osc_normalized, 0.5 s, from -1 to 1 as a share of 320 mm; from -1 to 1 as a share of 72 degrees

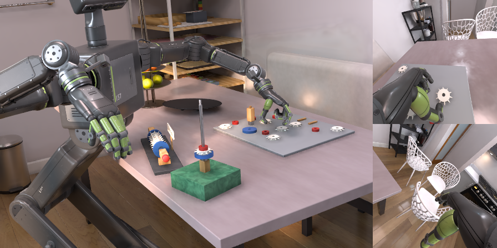R 299 -462 267, 0 0 -100, 94 -35 0, 96, tips 15 -12 123, 21 106 124, 4 106 125, -13 107 122, -28 104 102. L 517 347 61, -7 -42 -90, -99 13 1, 37, tips 15 -11 113, 15 -82 113, 6 -44 74, -10 -40 66, -21 -40 59. Base. Camera 816 -1284 604, -35 89 -30, 93 35 -8

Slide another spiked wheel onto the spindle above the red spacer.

[0.000, 0.000, 0.000, 0.000, 0.000, 0.000, -1.00, 0.000, 0.000, 0.000, 0.000, 0.000, 0.000, 0.000, 0.000, 0.000, 0.000, 0.000, 0.000, 0.000, 0.000, 0.000, -0.004, -0.033, -0.029, 0.000, 0.000, 0.000, 0.24, 0.000, 0.000, 0.000, 0.000, 0.000, 0.000, 0.000, 0.000, 0.000, 0.000, 0.000, 0.000, 0.000, 0.000, 0.000, 0.000, 0.000, 0.000]
